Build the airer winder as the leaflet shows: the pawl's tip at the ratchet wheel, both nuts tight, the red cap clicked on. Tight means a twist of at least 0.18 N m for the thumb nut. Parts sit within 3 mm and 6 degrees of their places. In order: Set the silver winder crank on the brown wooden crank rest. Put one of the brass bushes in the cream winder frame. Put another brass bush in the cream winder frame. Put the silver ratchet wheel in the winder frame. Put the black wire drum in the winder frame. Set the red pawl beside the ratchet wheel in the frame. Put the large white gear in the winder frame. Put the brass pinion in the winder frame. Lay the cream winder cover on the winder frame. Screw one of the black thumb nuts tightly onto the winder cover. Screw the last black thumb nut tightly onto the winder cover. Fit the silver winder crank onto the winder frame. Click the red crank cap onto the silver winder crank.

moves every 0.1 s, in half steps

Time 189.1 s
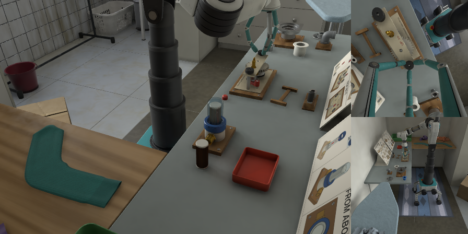C534 R568615519500600500484500599027t500480697i517510698m482510698e520556445

R501500503498356499500e513454484
R499498502498352499500t500498501i502501501m498502501
R499498502499352502500
R498498504499350502500t500497501i502501500m498501500
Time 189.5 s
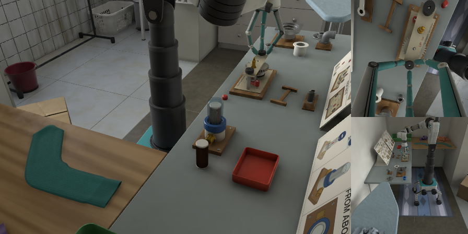C534 R568615519500600500417500555032t500478698i519511699m480512699e522549443

R498498504499350502500t500498501i502501500
R498498504500350500500t500498501
R499498502500352500500
R498498504500352500500m499501500
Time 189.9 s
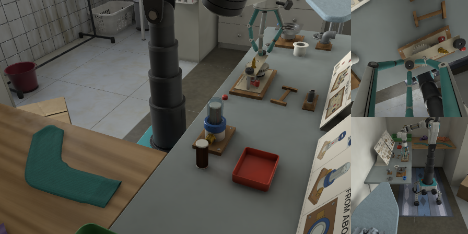C534 R568615519500600500403500475035t500476699i521512699m479512699e524544442

R498498504500350500500
R498498504500350500500
R498498504500350500500
R497498503500350500500
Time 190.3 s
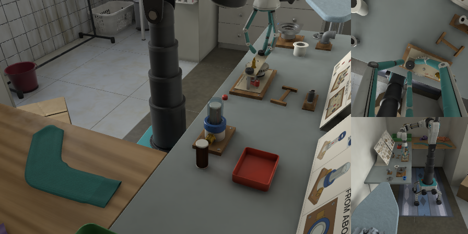C534 R568615519500600500453500412036t500476699i521512699m478513699e526539441

R497498503499350502500
R499498502499352502500
R499498502499352502500
R499498502500352500500
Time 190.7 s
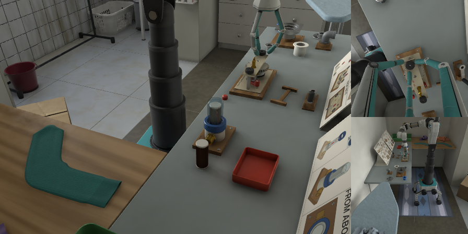C534 R568615519500600499534499406036t500476699i521512699m478513699e527535441

R497498501500350500500
R497498501500350500500
R497498501500350500500
R499498502499350502500
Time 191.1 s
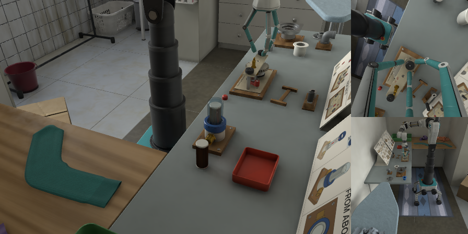C534 R567616519500600500593499462036t500476699i521512699m478513699e528531441

R499498502499350502500
R499498502500350500500e503472497
R499498502500356500500
R499498502500376500500
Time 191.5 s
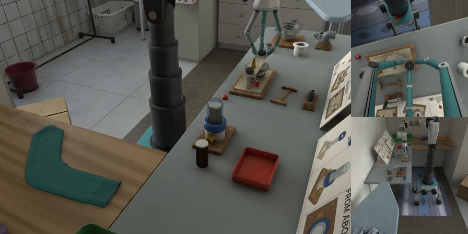C534 R567616519500600500591500542036t500476699i521512699m478513699e529527441

R499500502500404500500
R501500503500442500500
R499500502500470500500
hold
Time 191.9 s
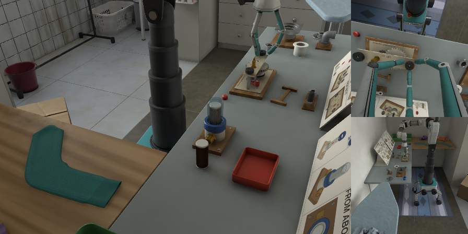C534 R568616519500600500572500570036t500476699i521512699m478513699e529525441

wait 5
R499500502
hold
hold
Rt500504500i497498500m504498500
R499500502499502502500
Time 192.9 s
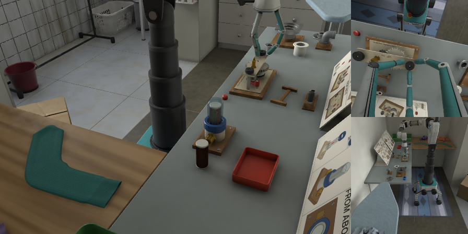C534 R568616519500600500571500570032t500478699i520511699m480512699e529525441

Rt500504500i497498500
R498500504499504502500t500504500i497498500m503498500
R498500504500520500500t500501500i499500500m501499500
R498500504500544500500t500509497i488494496m512493496
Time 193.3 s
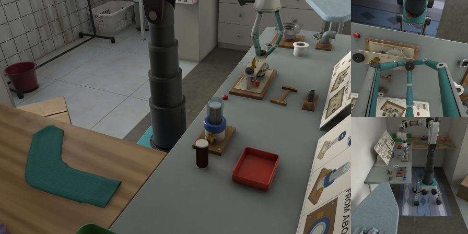C534 R568616519500600500575500566025t500482699i517509699m483510699e530525441

R497500501498582499500t500517494i477487491m523487491
R497498503498614499500t500515495i480489493m521488492
R498498504498636499500m519487492
R498498504500646500500
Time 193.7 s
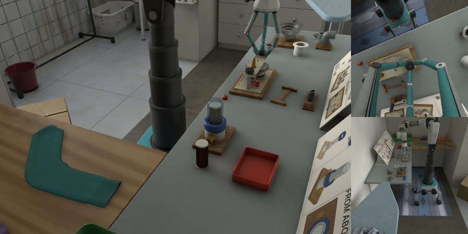C534 R567616519500600500599500511021t500485698i515508699m486510699e529528441

R498498504500648500500t500512496i481491493m517487493
R498498504500650500500i480491493
R498498504498650499500t500513495i479491492m518486492
R498498504498650499500
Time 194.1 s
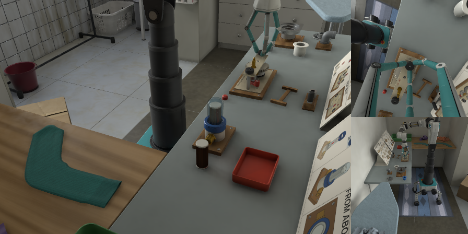C534 R568617519500600500575500433021t500485698i515508698m485509699e528532441

R497498501498650499500t500516494i476489490m521484490
R497498501500650500500t500518494i473487489m524483489e490520498
R497498501500650500500t500519493i472486488m526482488
R499498502498648499500i471486487
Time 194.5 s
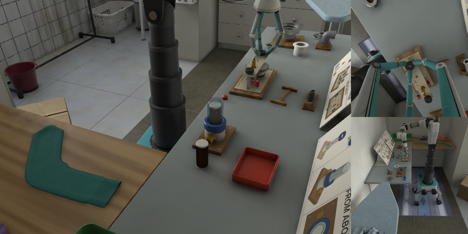C534 R568617519500600500501500400020t500484698i515507698m486509698e527536441

R499498502498648499500i471487487m525483488
R498498504498650499500i471488488m524483489
R499496502500650500500
R499496502500650500500
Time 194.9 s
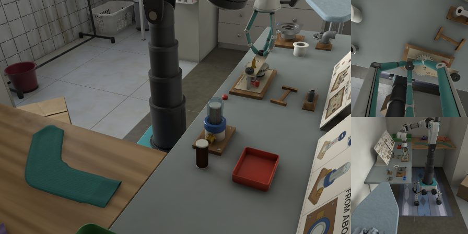C534 R568617519500600500427500432020t500484698i515508698m486509698e525540441

R497496501500650500500m525483488
R497498503498650499500
R497496503498650499500
R497498503498648499500
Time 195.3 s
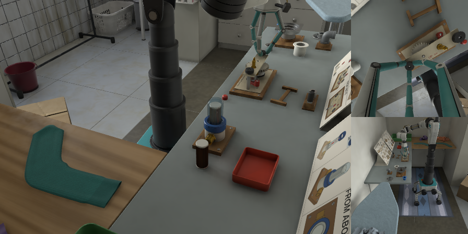C534 R568617519500600500400500509020t500484698i514508698m485508699e524546442

R497496503500648500500
R498496504500648500500
R498496504498650499500i474487488
R499496502498650499500
